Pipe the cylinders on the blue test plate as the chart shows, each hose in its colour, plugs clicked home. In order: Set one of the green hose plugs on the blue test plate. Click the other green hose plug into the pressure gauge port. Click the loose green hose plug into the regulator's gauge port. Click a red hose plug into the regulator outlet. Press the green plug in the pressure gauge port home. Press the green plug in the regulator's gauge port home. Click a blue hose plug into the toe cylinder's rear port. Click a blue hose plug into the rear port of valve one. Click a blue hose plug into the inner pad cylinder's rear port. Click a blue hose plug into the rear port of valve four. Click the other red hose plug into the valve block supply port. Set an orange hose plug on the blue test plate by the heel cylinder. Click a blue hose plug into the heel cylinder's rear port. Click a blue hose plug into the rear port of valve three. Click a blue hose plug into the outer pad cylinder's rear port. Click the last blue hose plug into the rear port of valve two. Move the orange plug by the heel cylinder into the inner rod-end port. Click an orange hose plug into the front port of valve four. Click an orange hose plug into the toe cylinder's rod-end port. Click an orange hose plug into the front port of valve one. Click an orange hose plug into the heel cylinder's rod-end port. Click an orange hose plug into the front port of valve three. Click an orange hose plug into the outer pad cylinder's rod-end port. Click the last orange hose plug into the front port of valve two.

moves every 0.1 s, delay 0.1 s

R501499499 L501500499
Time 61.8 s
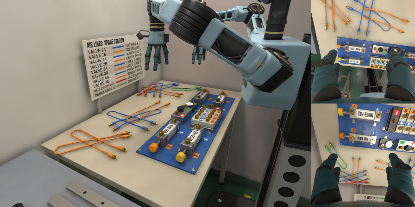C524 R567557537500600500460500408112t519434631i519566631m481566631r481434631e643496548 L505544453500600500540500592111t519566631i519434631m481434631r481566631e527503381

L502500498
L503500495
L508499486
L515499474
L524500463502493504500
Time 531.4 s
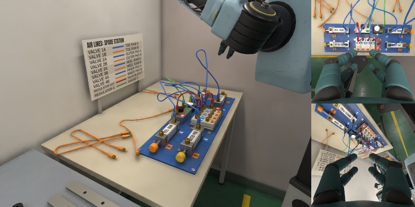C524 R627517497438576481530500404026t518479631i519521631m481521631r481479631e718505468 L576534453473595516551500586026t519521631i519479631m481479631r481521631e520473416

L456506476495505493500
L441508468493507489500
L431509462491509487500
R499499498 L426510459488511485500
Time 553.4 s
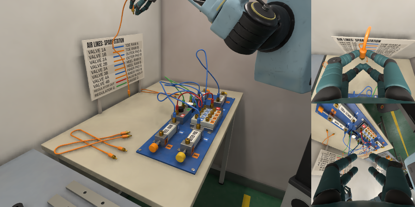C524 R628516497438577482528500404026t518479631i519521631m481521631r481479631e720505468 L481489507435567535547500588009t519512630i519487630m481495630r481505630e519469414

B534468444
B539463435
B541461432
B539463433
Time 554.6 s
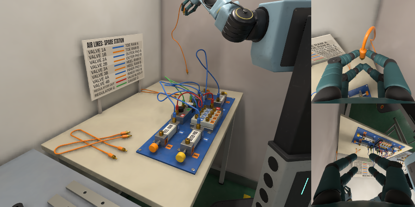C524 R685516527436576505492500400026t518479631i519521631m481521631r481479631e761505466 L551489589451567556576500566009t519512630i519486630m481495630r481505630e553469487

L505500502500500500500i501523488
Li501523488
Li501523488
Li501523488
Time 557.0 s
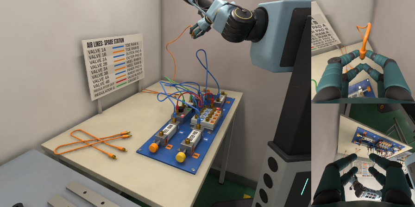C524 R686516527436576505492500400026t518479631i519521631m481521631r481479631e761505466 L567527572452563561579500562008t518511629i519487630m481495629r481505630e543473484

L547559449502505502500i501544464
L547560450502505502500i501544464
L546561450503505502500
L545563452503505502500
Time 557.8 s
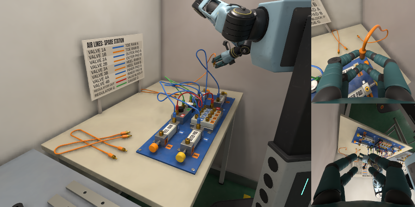C524 R686516527436576505492500400026t518479631i519521631m481521631r481479631e761504466 L598568541456556570585500553007t518510629i519486631m481495629r481505630e563488500

Re500501501 L532566464502503500500i502526486
L523554473i502526486
L515539482t500482491i501530482m500526482r500473482
L507523490t500479489i501534478m500530478r500469478
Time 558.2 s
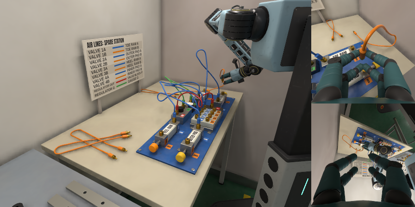C524 R686517527436576505492500400026t518479631i519521631m481521631r481479631e761504466 L609589530458554573587500550008t518511630i519486631m481495629r481505630e580506504

L503512495t500476486i501538473m500534473r500466473
Lt500477487i501536475m500532475r500467475
Lt500483492i501529483m500525483r500474483
Lt501488495i501523488m500519489r500480488
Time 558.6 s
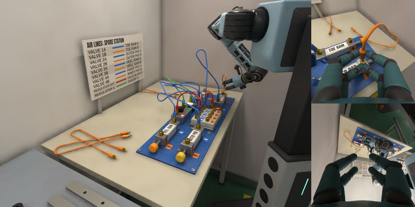C524 R686516527436576505492500400026t518479631i519521631m481521631r481479631e761505467 L611596528459554573587500549008t518511629i519487630m481496629r481505630e583511504

L499500499i501523488
Li501523488
Li501523488m500520488
Lt500487494i501523488
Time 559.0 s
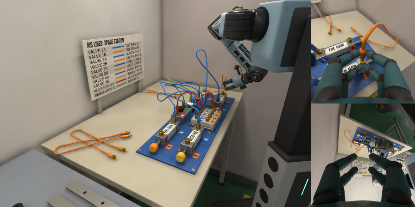C524 R686516527436576505492500400026t518479631i519521631m481521631r481479631e761505467 L611596528459554573587500549009t519511630i519486631m481495630r481505630e583511504

Li501523488
Li501523488
Li501523488
Li501523488
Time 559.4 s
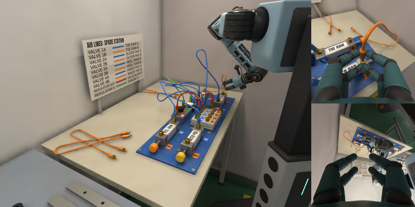C524 R686516527436576505492500400026t518479631i519521631m481521631r481479631e761505467 L611596528459554573587500549009t519511630i519486631m481495630r481505630e583511504

Li501523488
Li501523488
Li501523488
Li501523488
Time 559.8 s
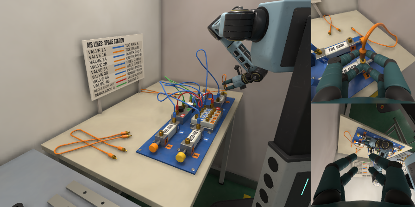C524 R686516527436576505492500400026t518479631i519521631m481521631r481479631e761505467 L611596528459554573587500549009t519511630i519486631m481495630r481505630e583511504

L499502499i501523488
L499506501502500499500i501523488
L498510502503500498500i501523488
L498513503504500498500i502523488
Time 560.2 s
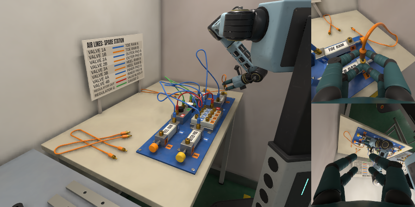C524 R686516527436576505492500400026t518479631i519521631m481521631r481479631e761505467 L611597528459554573587499549009t519511630i519486631m481495630r481505630e583512504

L498512503503500498500i502523488
L499509502i502523488
L499506500i502523488
L499505499i502523488
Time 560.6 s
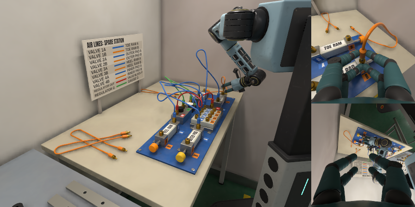C524 R686516527436576505492500400026t518479631i519521631m481521631r481479631e761505467 L611601529460552575587496550009t519511630i519486631m481495630r481505630e584515503

L499505499i502523488
L499506499i502523488
L499505499i502523488
Li502523488
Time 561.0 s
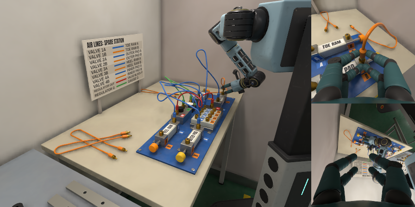C524 R686516527436576505492500400026t518479631i519521631m481521631r481479631e761505467 L611602529460552575587496550009t519511630i519486631m481495630r481505630e584517503

Lt500484492i502528484m500524484r500475484
Lt500480490i501532480m500528480r500471480
L499501499t500478488i501536476m500532476r500468476
Lt500475486i501539471m500535471r500465471
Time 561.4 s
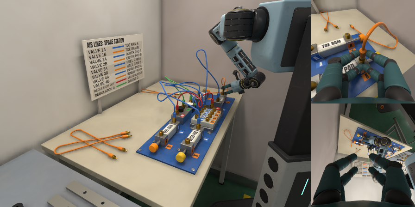C524 R686516527436576505492500400026t518479631i519521631m481521631r481479631e761505467 L611603529460552575587496549008t519511630i519487630m481495629r481505630e584517503

Lt499472483i501542466m500538466r500462466
Lt499471482i501544464m500539464r500461464
L499502499i501543464
L499503499i501543464
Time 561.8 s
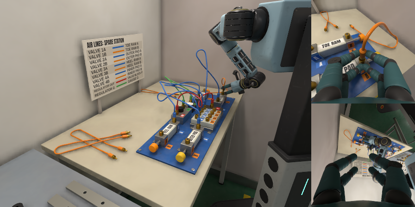C524 R686516527436576505492500400026t518479631i519521631m481521631r481479631e761505467 L611603529460552575587496549007t518511629i519487630m481496629r481505630e584517503

L499504499
L499505499
hold
L499503499
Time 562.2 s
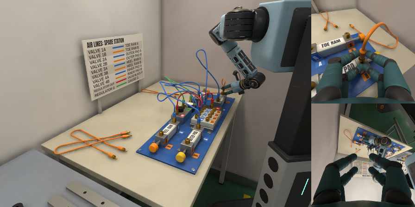C524 R686516527436576505492500400026t518479631i519521631m481521631r481479631e761505467 L611604529460552575587496549007t518511629i519487630m481496629r481505630e585518503

L499503499
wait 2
L499502499t500485493i501526486m500523485r500476485
L499500499t499500500i500500501m500499500r500499500
Lt500502500i500498500m500498500r500502500
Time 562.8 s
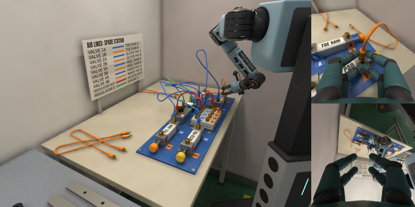C524 R686516527436576505492500400026t518479631i519521631m481521631r481479631e761505467 L611604529460552575587496549008t518511629i519487630m481495629r481505630e585518503

Lt500504500i500496500m500496500r500504500
L498500499499500499500t500504499i500496499m500497499r500504499
L498498498497500498500t500503500
L499496498494500497500i500499500m500493501r500507501
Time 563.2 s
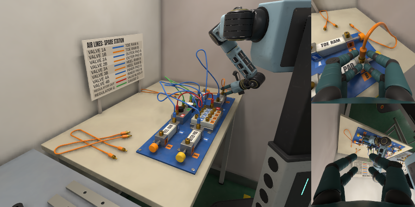C524 R686517528436576505492500400026t518479631i519521631m481521631r481479631e761505467 L611604529460553575587496549017t518515629i519482631m481491629r481509630e585518503

L499495498490500496500t501501501m500492501r500508501
L499495498487500495500t501501501m500492501
L499495499484500494500t501501501m500495501r500505501
L499494499484501493500t500501501m500497501
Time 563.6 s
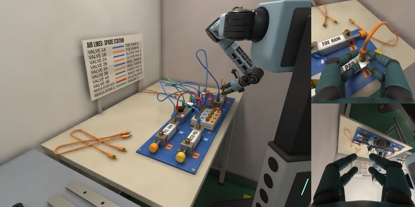C524 R686516527436576505492500400026t518479631i519521631m481521631r481479631e761505467 L611603529463563568587498550019t519517630i519482631m481484630r481516631e580514503

L499494499486501494500
L499495498489501495500
L499496498493500497500
L499498499496500498500
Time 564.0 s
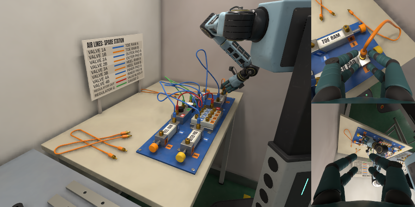C524 R686516527436576505492500400026t518479631i519521631m481521631r481479631e761505467 L611602528468575558587500549020t518518631i519482631m481482631r481518631e573509504

hold
hold
hold
hold
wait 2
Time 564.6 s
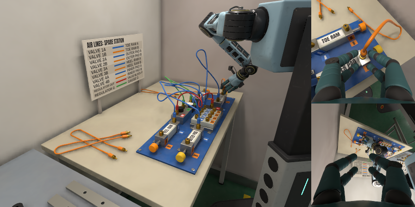C524 R686516527436576505492500400026t518479631i519521631m481521631r481479631e761505467 L611601528468577556587500549020t518518631i519482631m481482631r481518631e572508504

hold
Lt500495500i500504500m500505500r500495500
L500500499
Lt500495500m500505500r500495500
Lt500499500i500504501m500505500r500495500
Li500501501m500505500r500495500
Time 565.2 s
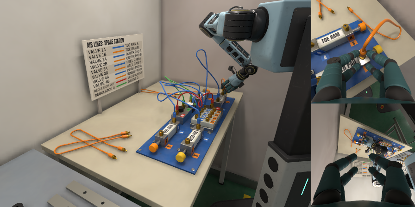C524 R686516527436576505492500400026t518479631i519521631m481521631r481479631e761505467 L611601529468577556587500549013t518514631i519485631m481487631r481513631e572508504

Li500499500m500505500r500495500
Lm500505500r500495500
Lm500505500r500495500
Lt500493498i500510497m500508497r500492497
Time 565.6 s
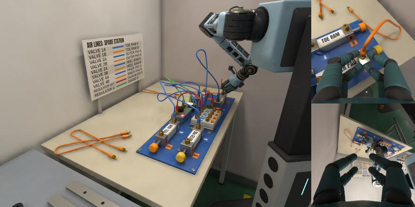C524 R686516527436576505492500400026t518479631i519521631m481521631r481479631e761505467 L611601529468577556587500549014t518514631i519484631m481492631r481508631e572508504

Lt500481491i500529485m500525484r500475484
Lt500471482i500542470m500538468r500462468
Lt500468478i500544463m500540461r500459461
Lt500469479i500544463m500540462r500460462
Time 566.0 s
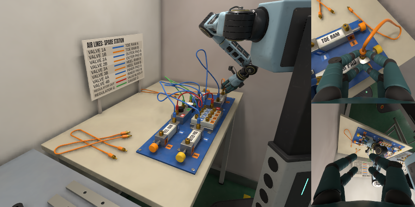C524 R686516527436576505492500400026t518479631i519521631m481521631r481479631e761505467 L611602529468577556587500549007t518511630i519487631m481495630r481505630e572508504

Lt500470480
L499499499500500500500m500539463
L499500499
L499503498503500502500
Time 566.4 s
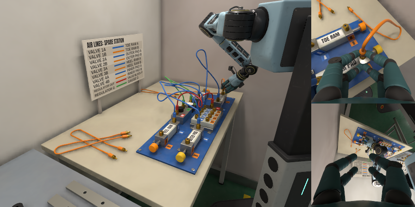C524 R686516527436576505492500400026t518479631i519521631m481521631r481479631e761505467 L611602529468577556587500549007t518510629i519487631m481496630r481505630e572508504

L500506498505500503500
L500508498
L499509498
L499510499t500471481
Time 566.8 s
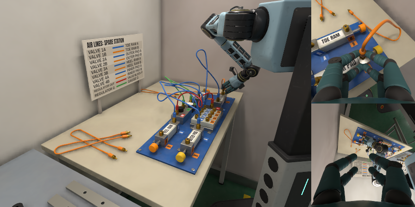C524 R686516527436576505492500400026t518479631i519521631m481521631r481479631e761505467 L611602528466573559587500549007t518510629i519487631m481496630r481505630e574510504

L498510500
L498511500
L498509500
hold
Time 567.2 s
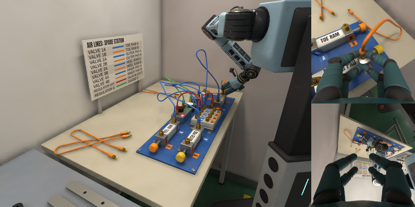C524 R686516527436576505492500400026t518479631i519521631m481521631r481479631e761505467 L611604528466572560587500550007t518510629i519487631m481496630r481505630e575511504

L499507499499500499500
L499504499e503500500
L499502499
hold
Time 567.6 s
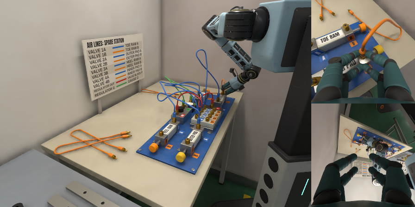C524 R686516527436576505492500400026t518479631i519521631m481521631r481479631e761505467 L611604528465572560587500550007t519510629i519487631m481496630r481505630e575511504

L499502499
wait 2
L499501499t500478488i500535478m500531477r500469477
Lt500493497i500511495m500510495r500490495
L499500499t500501500i500499500m500499500r500501500
Lt500503500i500497500m500497500r500503500
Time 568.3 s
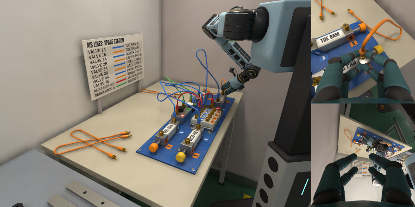C524 R686516527436576505492500400026t518479631i519521631m481521631r481479631e761505467 L611604528466573560587500550008t518510629i519486631m481495630r481505630e576510504

L499500498t500506500i500495500m500494500r500506500
L500497496t500511501i500492500m500488500r500513500
L503487490i500492500m500488501
L506473484t500504501i500497500m500490501r500510501
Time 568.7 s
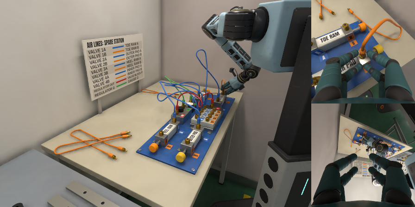C524 R686516528436576505492500400026t518479631i519521631m481521631r481479631e761505467 L611604528466573559587500549019t518517630i519481631m481489630r481511630e575510504

L505452482497496498500
L502434483493491496500i500502500
L498422487489485493500
L495417491487481491500
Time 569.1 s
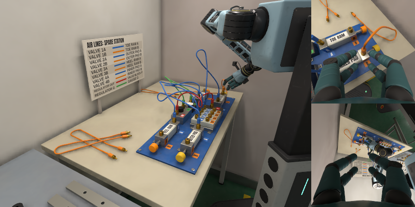C524 R686516527436576505492500400026t518479631i519521631m481521631r481479631e761505466 L613591523466575556585500553027t518521631i519478631m481480631r481520631e572503504

L490417493486478489500
L485419492485476487500
L478422490485475484500
L472425487486474483500
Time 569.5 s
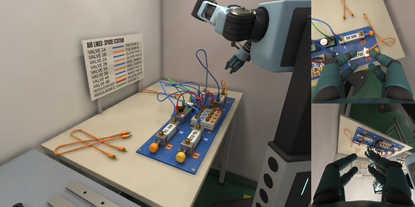C524 R686516527435576505492500400026t518479631i519521631m481521631r481479631e761505467 L611564520465587536571499571025t518521631i519479631m481479631r481521631e558490499

L464429484487474482500e445482463
L458433481488474482500
L453436479489475481500
L451439477491476482500
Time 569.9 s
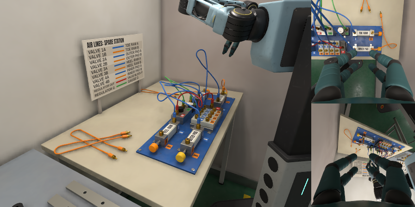C524 R686516527435576505492500400026t518479631i519521631m481521631r481479631e761505466 L601541515477596514548499588025t518521631i519479631m481479631r481521631e539483487

L452445477493480484500
L456452478495483487500
L466464482496488491500
L476474487497492494500
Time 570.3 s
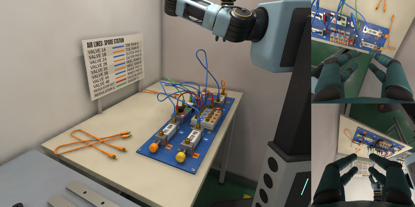C524 R686516527436576505492500400026t518479631i519521631m481521631r481479631e761505466 L586522508495600502525499597025t518521631i519479631m481479631r481521631e523484471

L487485493
L494493497499498499500
hold
hold
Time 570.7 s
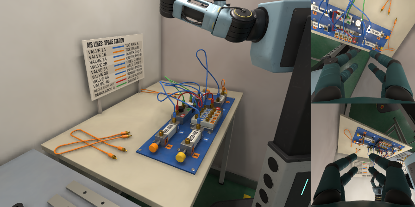C524 R686516527436576505492500400026t518479631i519521631m481521631r481479631e761505467 L580515505500600500518500598025t518521631i519479631m481479631r481521631e519485465

hold
hold
B499500504
B498499512
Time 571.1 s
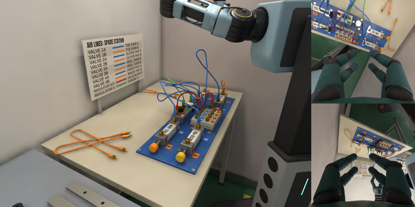C524 R686516527436576505492500400026t518479631i519521631m481521631r481479631e761505467 L580515505500600500518500598025t518521631i519479631m481479631r481521631e519485465

B496498521
B495497529
B493496537
B492496545
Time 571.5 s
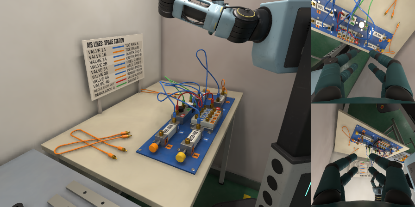C524 R679516529435576500499500400026t518479631i519521631m481521631r481479631e759505472 L575515499500600500511500599025t518521631i519479631m481479631r481521631e518485457

B490495552
B489494558
B488494565
B487493570
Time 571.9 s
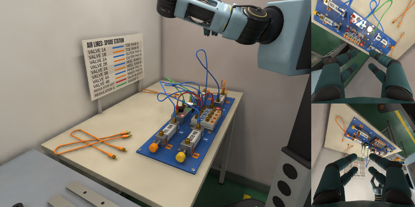C524 R665516530436576490515500401026t518479631i519521631m481521631r481479631e753505486 L567515484500600500495500600025t518521631i519479631m481479631r481521631e517485435

B487493574
B486492578
B485492581
B485492582
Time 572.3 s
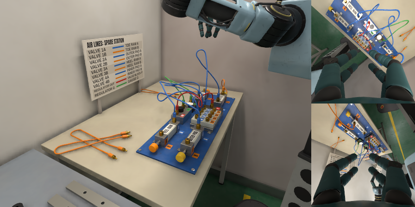C524 R644516528440576476537500407026t518479631i519521631m481521631r481479631e740505504 L559516461500600500473500596025t518521631i519479631m481479631r481521631e521485403

B485492583
B485491583
B485491583
B486492581
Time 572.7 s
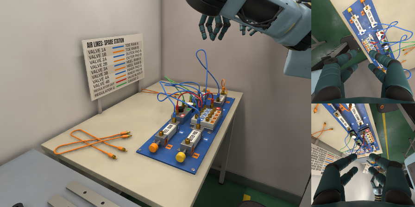C524 R623516520448576462559500419026t518479631i519521631m481521631r481479631e722505521 L557515434500600500450500586025t518521631i519479631m481479631r481521631e535485369

B486492578
B486493574
B487493570
B488494565
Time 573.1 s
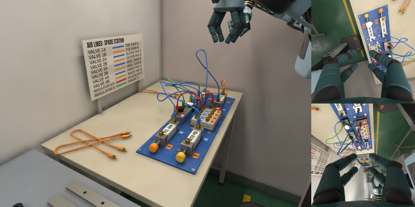C524 R605516509458576451576500435026t518479631i519521631m481521631r481479631e701505533 L560515410500600500431500573025t518521631i519479631m481479631r481521631e555485341

B489494559
B491495552
B492495545
B493496538
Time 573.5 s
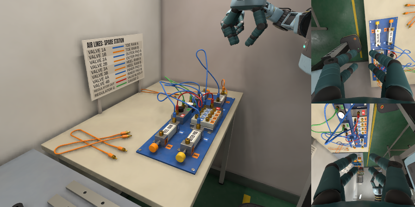C524 R594516498467576445586500449026t518479631i519521631m481521631r481479631e683505538 L567515393500600500420500560025t518521631i519479631m481479631r481521631e574485323

B494497530
B496499521
B498499512
hold
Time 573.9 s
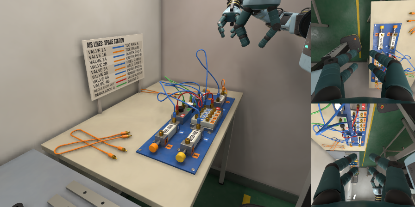C524 R590516492472576442590500456026t518479631i519521631m481521631r481479631e674505539 L571515385500600500415500553025t518521631i519479631m481479631r481521631e585485315

hold
hold
hold
hold
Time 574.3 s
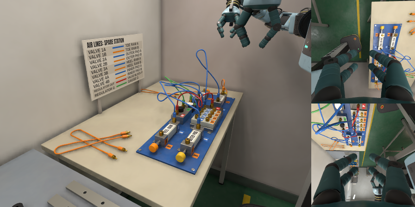C524 R589517492472576442590500456026t518479631i519521631m481521631r481479631e673505539 L571516385500600500415500553025t518521631i519479631m481479631r481521631e586485314

hold
hold
hold
R499502506500501500500
